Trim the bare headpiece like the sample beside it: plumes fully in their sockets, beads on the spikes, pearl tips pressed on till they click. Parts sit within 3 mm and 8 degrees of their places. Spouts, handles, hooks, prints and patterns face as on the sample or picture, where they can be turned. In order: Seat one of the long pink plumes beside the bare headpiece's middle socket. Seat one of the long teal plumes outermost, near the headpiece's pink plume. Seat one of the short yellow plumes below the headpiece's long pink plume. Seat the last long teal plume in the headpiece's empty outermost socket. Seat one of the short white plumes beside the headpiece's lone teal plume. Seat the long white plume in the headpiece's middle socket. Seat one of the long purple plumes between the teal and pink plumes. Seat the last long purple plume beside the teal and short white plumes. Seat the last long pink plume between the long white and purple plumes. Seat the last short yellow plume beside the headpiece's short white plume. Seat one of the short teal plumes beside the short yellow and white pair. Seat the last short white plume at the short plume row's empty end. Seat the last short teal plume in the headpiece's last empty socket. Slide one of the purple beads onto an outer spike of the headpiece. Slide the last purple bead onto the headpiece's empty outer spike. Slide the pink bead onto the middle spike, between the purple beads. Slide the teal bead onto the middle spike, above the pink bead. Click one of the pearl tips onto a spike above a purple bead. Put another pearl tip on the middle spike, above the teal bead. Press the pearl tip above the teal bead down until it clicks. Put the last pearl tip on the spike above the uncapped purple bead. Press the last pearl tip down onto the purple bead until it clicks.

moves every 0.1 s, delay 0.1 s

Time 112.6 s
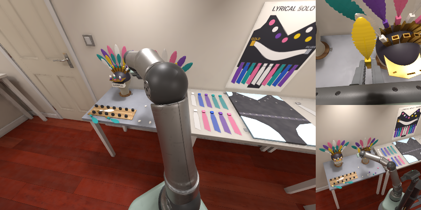C540 R483579428523569569597482485012e506529305 E473540

R533489524508497483500
R522496519505499489500
R511500513503500494500
R504501507
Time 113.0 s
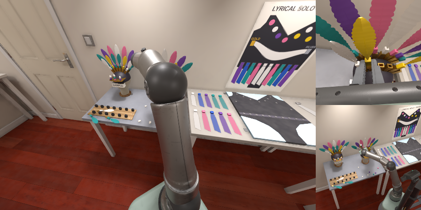C540 R496575437534555576592463486012e505530308 E473540

hold
R501500500
hold
hold
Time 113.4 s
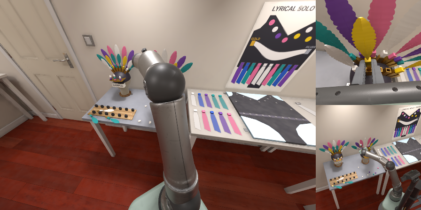C540 R496575439535554577591462485012e504531309 E473540

hold
R500504499501499500500
R502508499
R503509499
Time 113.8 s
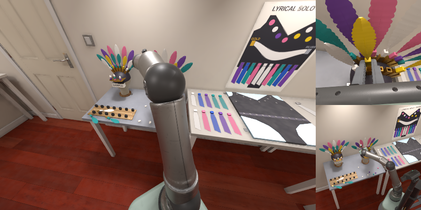C540 R497577438534553578591462486012e505530308 E473540

R503508499e504499501
hold
R501503500
hold
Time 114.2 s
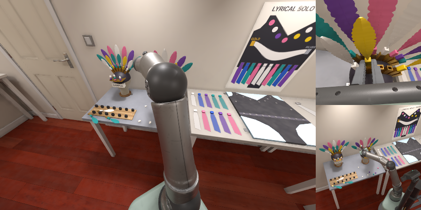C540 R497579438534552578591462486012e506530308 E473540

hold
R502505500
R503508500
R505512500
R506514500
